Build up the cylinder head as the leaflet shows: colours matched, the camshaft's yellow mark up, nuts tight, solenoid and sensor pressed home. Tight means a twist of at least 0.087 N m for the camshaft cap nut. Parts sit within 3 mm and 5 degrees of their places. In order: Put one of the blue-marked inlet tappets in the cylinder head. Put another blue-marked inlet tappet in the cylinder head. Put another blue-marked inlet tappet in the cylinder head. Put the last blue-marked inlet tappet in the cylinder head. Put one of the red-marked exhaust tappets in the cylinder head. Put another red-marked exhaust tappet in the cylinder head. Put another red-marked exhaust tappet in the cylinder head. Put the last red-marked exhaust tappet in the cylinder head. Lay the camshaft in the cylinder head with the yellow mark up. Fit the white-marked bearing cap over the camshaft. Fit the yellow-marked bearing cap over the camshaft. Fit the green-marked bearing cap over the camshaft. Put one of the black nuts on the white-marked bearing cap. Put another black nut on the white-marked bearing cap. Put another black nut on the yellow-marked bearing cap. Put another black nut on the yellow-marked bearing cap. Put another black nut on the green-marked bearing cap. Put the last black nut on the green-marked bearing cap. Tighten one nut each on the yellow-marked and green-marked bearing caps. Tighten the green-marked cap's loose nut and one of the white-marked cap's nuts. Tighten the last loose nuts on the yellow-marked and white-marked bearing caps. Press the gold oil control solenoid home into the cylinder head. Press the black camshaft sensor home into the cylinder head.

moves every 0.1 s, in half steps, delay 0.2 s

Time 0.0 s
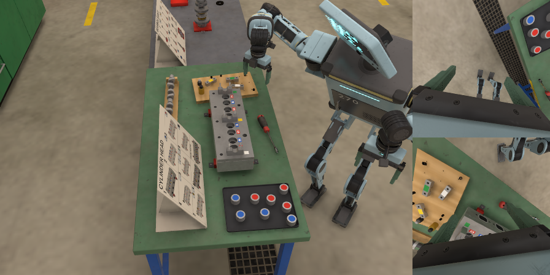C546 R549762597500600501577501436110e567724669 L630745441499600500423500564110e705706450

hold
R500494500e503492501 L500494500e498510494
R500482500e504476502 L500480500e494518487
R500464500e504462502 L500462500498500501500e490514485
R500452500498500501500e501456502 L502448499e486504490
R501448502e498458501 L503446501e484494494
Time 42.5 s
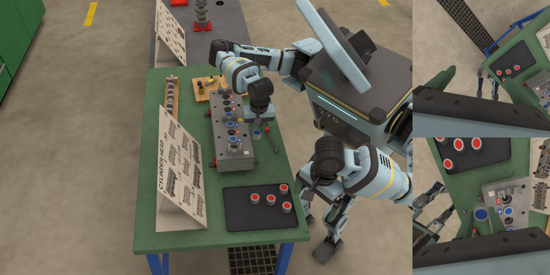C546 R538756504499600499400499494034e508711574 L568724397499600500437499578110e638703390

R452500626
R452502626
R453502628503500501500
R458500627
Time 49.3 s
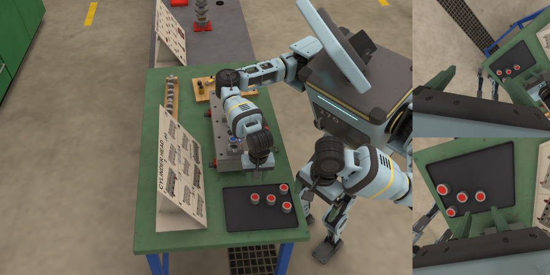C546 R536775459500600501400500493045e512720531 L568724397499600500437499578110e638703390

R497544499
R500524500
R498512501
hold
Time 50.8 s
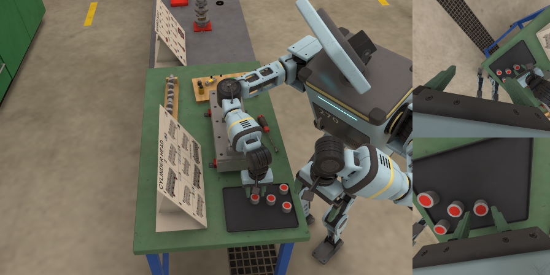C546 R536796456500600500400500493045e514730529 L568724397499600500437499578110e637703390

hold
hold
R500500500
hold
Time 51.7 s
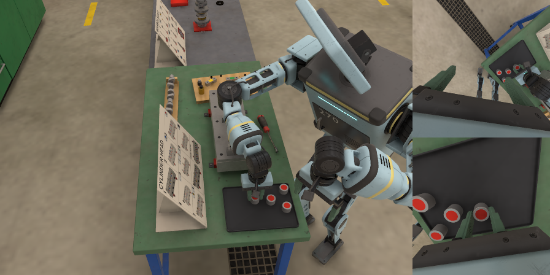C546 R536799456500600500400500493034e514732528 L568724397499600500437499578110e637703390

R500484500
R500462500
R498432501
R499408503
R495388511
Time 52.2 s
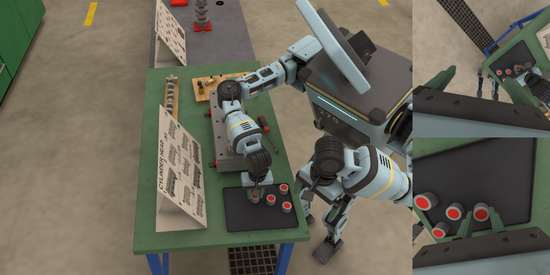C546 R536796456500600500400500493033e514730529 L568724397499600500437499578110e637703390

R491382523
R483390540e488438539
R480402557
R472426577
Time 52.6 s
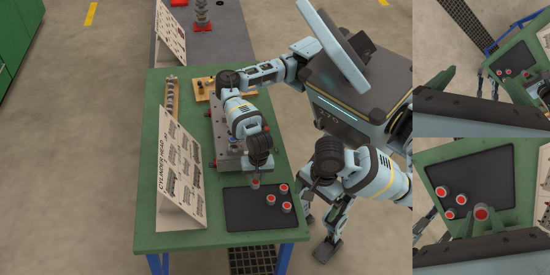C546 R535774458500600500400500493033e512719532 L568724397499600500437499578110e637703390

R467452594
R461474608
R459490614
R461500610
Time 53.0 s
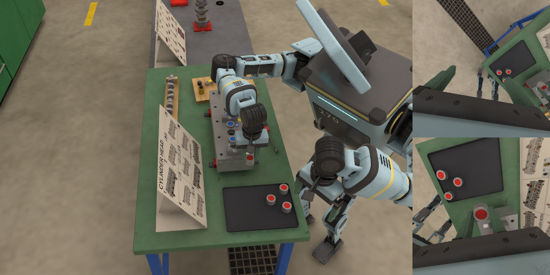C546 R529757474499600500400499493033e508711548 L568724397499600501437499578110e638703390

R466506600e504510603
R473522578e508510584
R481538554
R488552529
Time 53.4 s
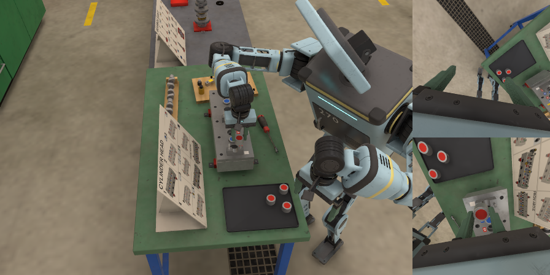C546 R521756497499600500400499493033e507713572 L568724398499600500437499578110e638703390

R495554511
R501548502
R502530499
R500516500
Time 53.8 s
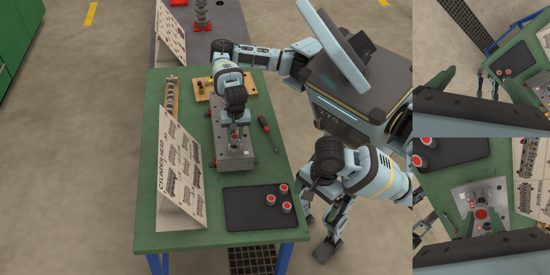C546 R518765505500600500400500493033e508717580 L568724397499600500437499578110e637703390

R500508500
hold
hold
hold
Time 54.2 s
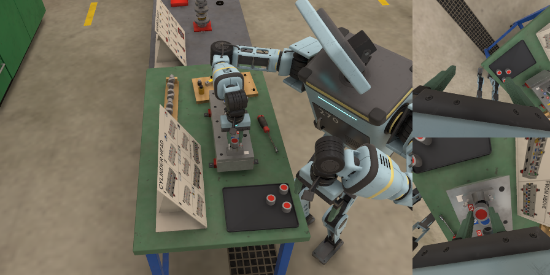C546 R518771505500600500400500493033e508719581 L568724397499600500437499578110e637703390

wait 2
R499504498
R497508495
R498512497
R499510498
R500510500
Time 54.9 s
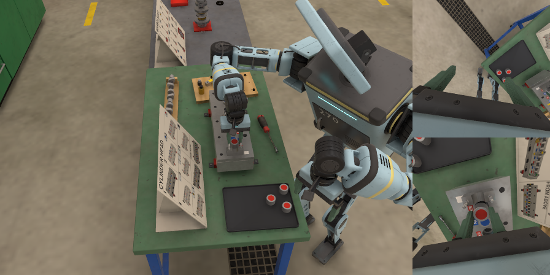C546 R518772504500600500400500493033e508720580 L568724397499600500437499578110e637703390

R500510500
R500514500
R500516500
R498516501
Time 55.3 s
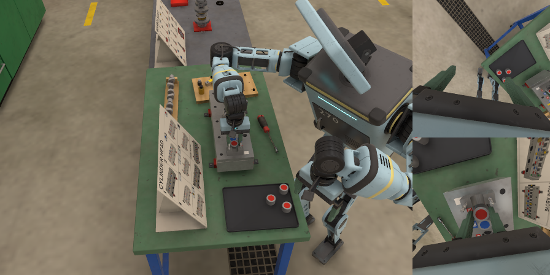C546 R518774504500600500400500493033e508721580 L568724397499600500437499578110e637703390

R500512500
R500508500
R500506500
hold
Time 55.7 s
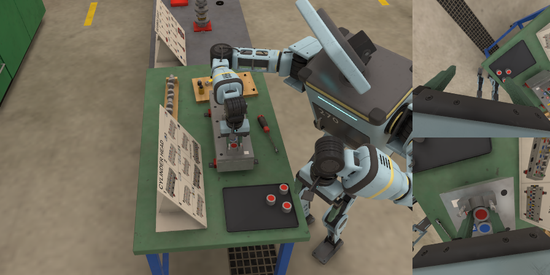C546 R518777504500600500400500493033e508722580 L568724397499600500437499578110e637703390

hold
R500500500500500500512
hold
hold
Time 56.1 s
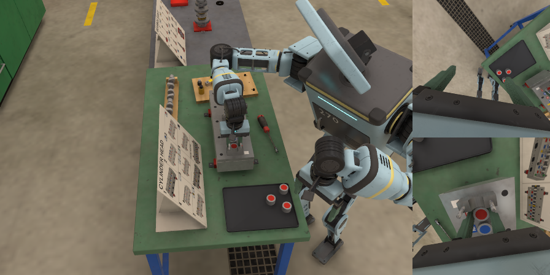C546 R518778504500600500400500493033e508723580 L568724397499600500437499578110e637703390

hold
R500498500
R500482500
R500462500
R502438499e501468494
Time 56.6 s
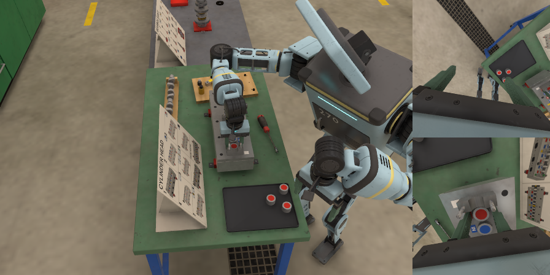C546 R518778504500600500400500493045e508723580 L568724397499600500437499578110e637703390

R504422495
R521426481
R543444464
R570468443
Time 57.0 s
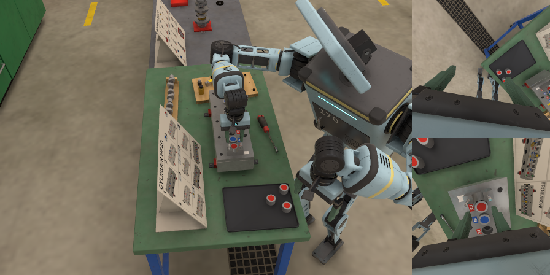C546 R518768504499600500400499493045e508717579 L568724397499600500437499578110e638703390

R589488428e496476401
R601498420
R601500418
R597510423
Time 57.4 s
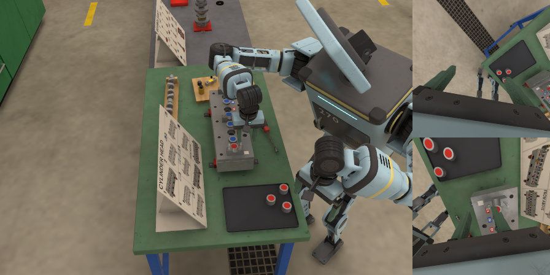C546 R529758495499600500400499493045e507712565 L568724397500600500437499578110e638703390

R594522425
R580548437e528512402
R566572448
R545588463
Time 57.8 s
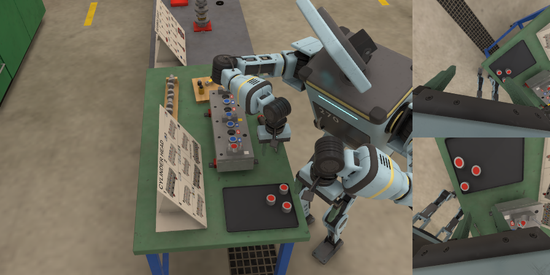C546 R553760476499600501400499493045e510711539 L568724397500600500437499578110e638703390

R530594477
R517588489
R507572496
R502550499
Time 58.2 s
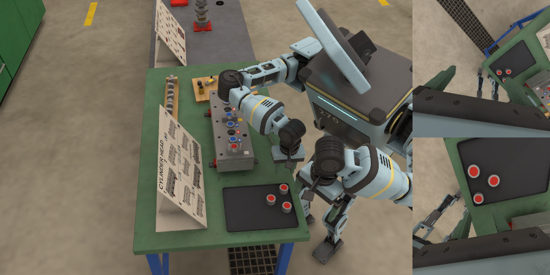C546 R563775467499600501400499493045e515719526 L568724397499600500437499578110e637703390

R500534500500500500500
R500518500
R500508500
R500502500
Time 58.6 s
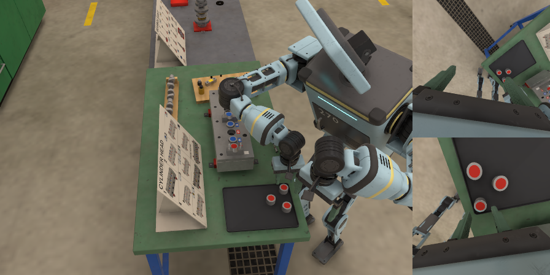C546 R565789466499600501400499493045e516726524 L568724397499600500437499578110e637703390

hold
hold
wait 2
R500516500
R503532501
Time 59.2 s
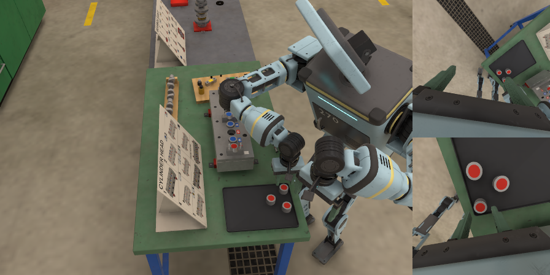C546 R565791466499600500400499493045e516726524 L568724397499600500437499578110e637703390

R503538501e502514499
R502534499
R502524499
R501516502
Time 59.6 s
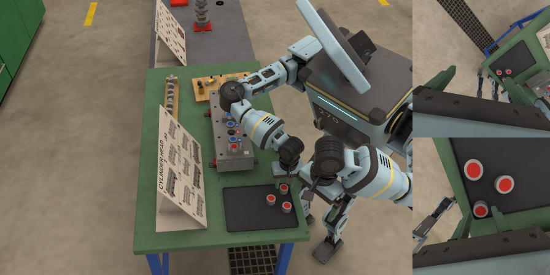C546 R565797466499600501400499494045e516729524 L568724397499600500437499578110e637703390

R500508500
hold
R500500500
hold
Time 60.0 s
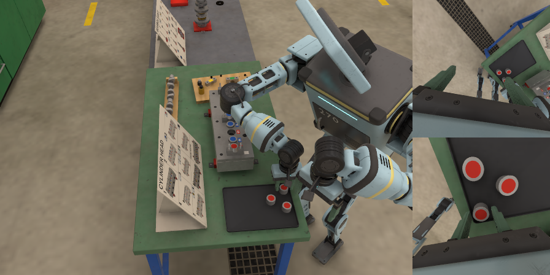C546 R565800466499600501400499494045e517731524 L568724397499600500437499578110e638703390

R500500500500500500460
R500500500500500500460
R500500500500500500460
R500500500500500500490
R500496500500500500490
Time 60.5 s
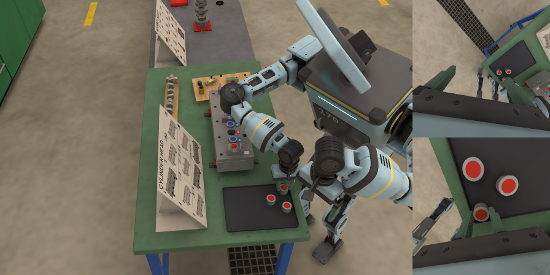C546 R565800466499600501400499493034e517731524 L568724397499600500437499578110e638703390

R500480500500500500490
R500458500
R498426501
R495400503
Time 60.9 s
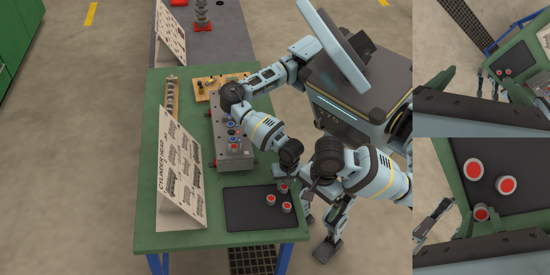C546 R565797466499600500400499493034e516730524 L568724397499600500437499578110e638703390

R489382512
R481376525
R462386544e480434559
R447404564e475444584
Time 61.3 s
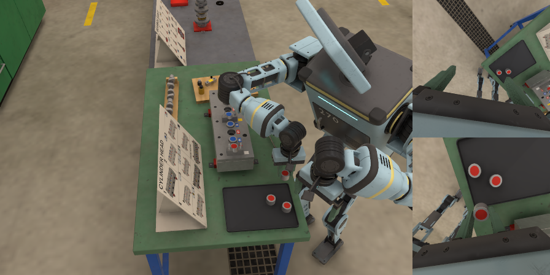C546 R564778468499600500400499493034e515720526 L568724397499600500437499578110e638703390

R432432582
R422456596
R416482602
R413494604
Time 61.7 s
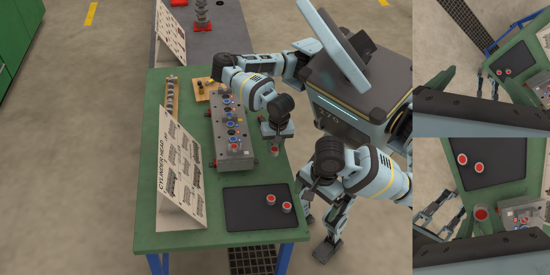C546 R552757483499600500400499493034e510708543 L568724397499600500437499578110e638703390

R414502606
R414502606e516518639
R418502601e527514626
R425504593e533516610
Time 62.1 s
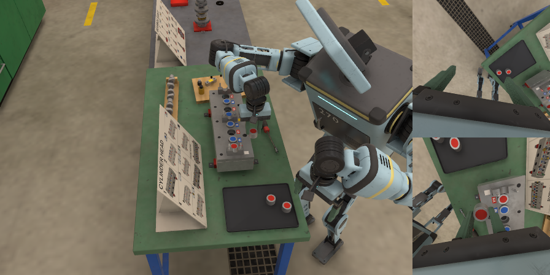C546 R534755505499600500400499493034e507712573 L568724397499600500437499578110e638703390

R435514579
R451530559
R472550533
R491560511
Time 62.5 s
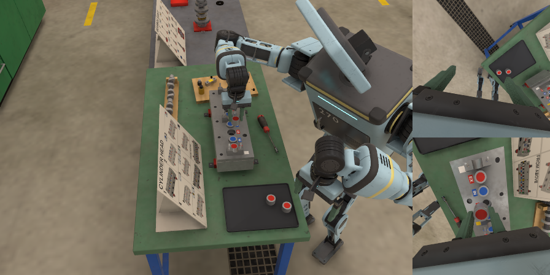C546 R519757524500600500400500493034e514715597 L568724398499600500437499578110e638703390

R499552503
R500534500
R500518500
R500508500
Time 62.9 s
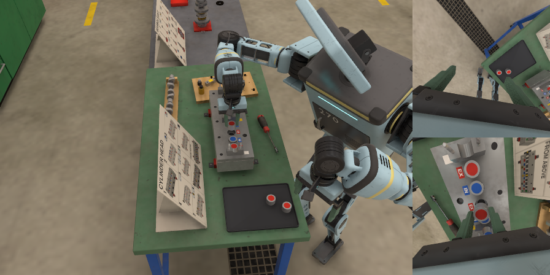C546 R516768526500600501400500493034e516720602 L568724397499600500437499578110e638703390

hold
hold
R500500500
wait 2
R500508500
R500516500
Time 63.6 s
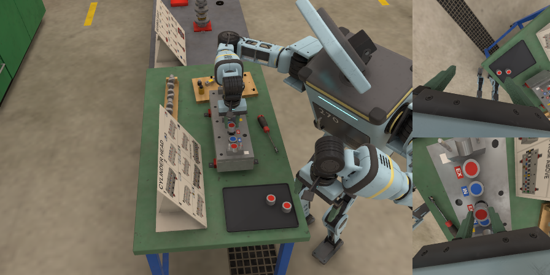C546 R516770526500600501400500493034e516721603 L568724397499600500437499578110e638703390

R500516500
R500512500
R500510500
R500510500
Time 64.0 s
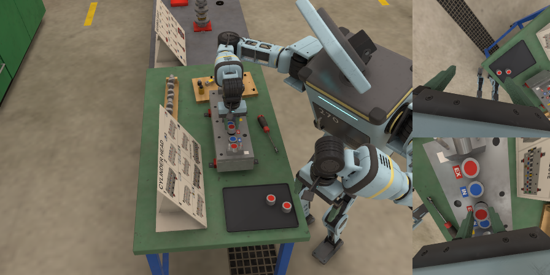C546 R516772526500600501400500493034e516722603 L568724397499600500437499578110e638703390

R500512500
R500516500
R500516500
R500514500
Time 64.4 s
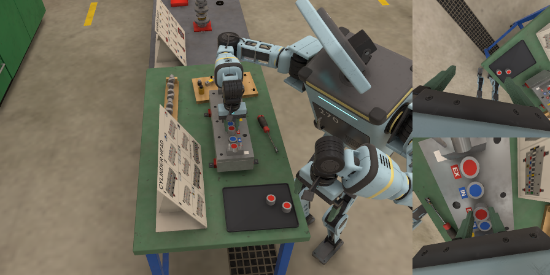C546 R516775526500600501400500493034e516722603 L568724397499600500437499578110e638703390

R500510500
R500506500
hold
hold
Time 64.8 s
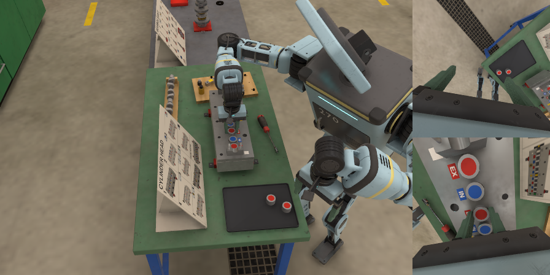C546 R516778526500600501400500493034e516723603 L568724397499600500437499578110e638703390

R500502500500500500511
hold
hold
hold
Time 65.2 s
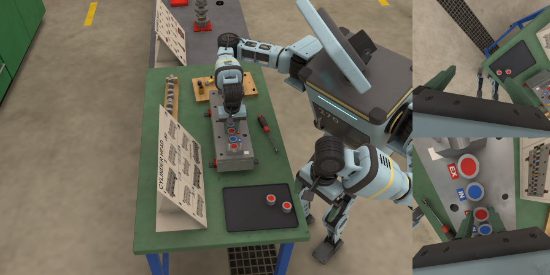C546 R516778526499600501400499493034e516723603 L568724397499600500437499578110e638703390

R500490500
R500472500
R500448500e500478500
R501426497
R508422483
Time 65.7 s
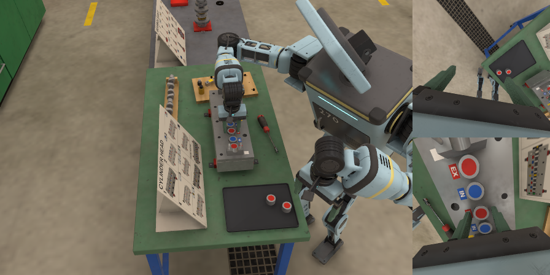C546 R516776526499600501400499493045e516723603 L568724397499600500437499578110e638703390

R520436458
R531458428
R545478402e462476393
R554494387e467476375
